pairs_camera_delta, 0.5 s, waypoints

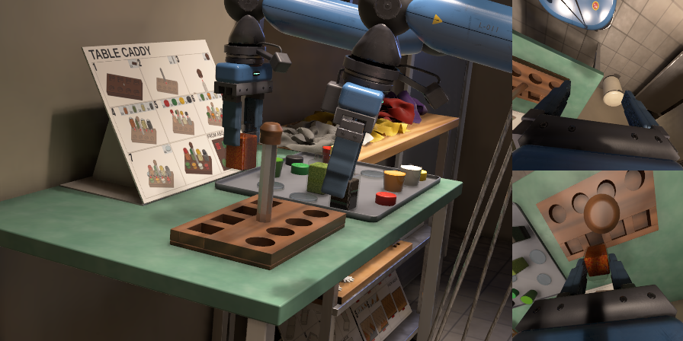R -24 -57 1425, -4 98 21, -62 14 -77, 41. L 106 8 1092, -25 94 25, -20 20 -96, 94. Base. Camera 422, 8 -97 -23

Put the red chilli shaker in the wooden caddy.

R: position x=-46 y=+68 z=-108 rotation rx=+2.0 ry=-10.0 rz=+0.0 grip=-5 | L: position x=+0 y=+0 z=+0 | base forward=+0 left=+0 turn_left=+0.0
